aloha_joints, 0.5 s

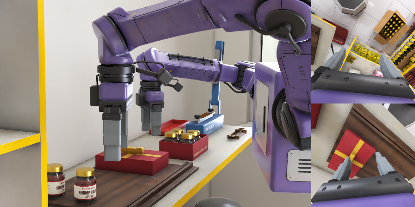R joints 115 88 74 116 -43 -122 43, 411 -406 985, 0 -1 -100, -45 89 0, 68. L joints 164 46 29 115 -21 -94 67, 426 252 1076, 0 0 -100, 0 100 0, 94. Torso joints 721. Base. Camera 294 1179 1290, 6 -99 -14, -100 -7 1
[2.858, 0.799, 0.513, 2.014, -0.363, -1.634, 1.172, 1.00, 2.014, 1.542, 1.289, 2.031, -0.759, -2.127, 0.759, 0.73, 0.721, 0.000, 0.000, 0.000]

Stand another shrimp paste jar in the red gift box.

[2.858, 0.800, 0.513, 2.014, -0.363, -1.635, 1.171, 1.00, 1.982, 1.051, 1.249, 1.890, -0.770, -1.875, 0.935, 0.73, 0.721, 0.000, 0.000, 0.000]
